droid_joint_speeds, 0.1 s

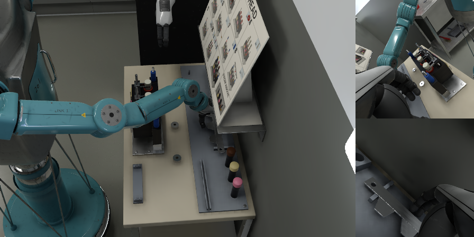R joints 69 -7 -65 33 25 -53 49, 667 -15 27, 0 0 -100, 100 -1 0, 54, tips 15 12 124, 24 81 125, 6 81 125. L joints 102 51 -97 84 126 -69 -65, 510 226 218, 0 0 -100, 1 100 0, 42, tips 15 -18 124, 24 -75 126, 7 -75 126. Torso joints 311. Base. Camera 447 -846 1075, 7 64 -77, 100 -9 2

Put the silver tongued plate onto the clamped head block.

[0.00, 0.00, 0.00, 0.00, 0.00, 0.00, 0.00, 0.54, 0.000, 0.031, 0.000, 0.000, -0.026, 0.000, 0.000, -0.025, 0.000, 0.00, 0.00, 0.00, 0.00, 0.00, 0.00, 0.00, 0.56, 0.000, 0.000, 0.000, 0.000, 0.000, 0.000, 0.000, 0.000, 0.000, 0.000, 0.000, 0.000, 0.00]
